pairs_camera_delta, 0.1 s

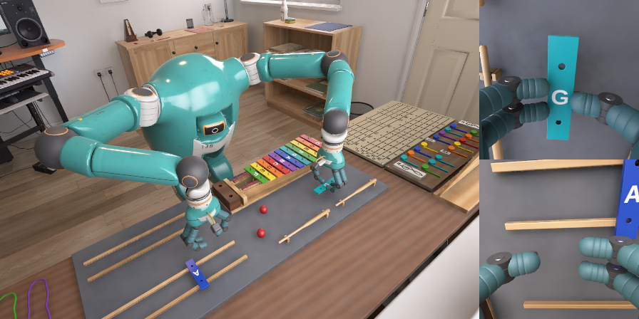R -78 214 759, 11 80 59, -82 41 -40, 31, tips 0 -24 130, 12 24 130, -12 24 130. L 284 86 927, 7 82 57, -59 -43 68, 16, tips 0 18 129, 12 -15 131, -12 -15 131. Base. Camera 662, -7 -82 -57

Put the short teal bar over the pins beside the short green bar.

R: position x=-18 y=+30 z=-27 rotation rx=-1.1 ry=-0.6 rz=+0.9 thumb thumb_x=+0 thumb_y=+0 thumb_z=+0 index index_x=+0 index_y=+0 index_z=+0 middle middle_x=+0 middle_y=+0 middle_z=+0 | L: position x=-39 y=-6 z=-19 rotation rx=-1.1 ry=-10.0 rz=-7.5 grip=-15 thumb thumb_x=+0 thumb_y=-6 thumb_z=-3 index index_x=+0 index_y=+5 index_z=-2 middle middle_x=+0 middle_y=+6 middle_z=-3 | base forward=+0 left=+0 turn_left=+0.0
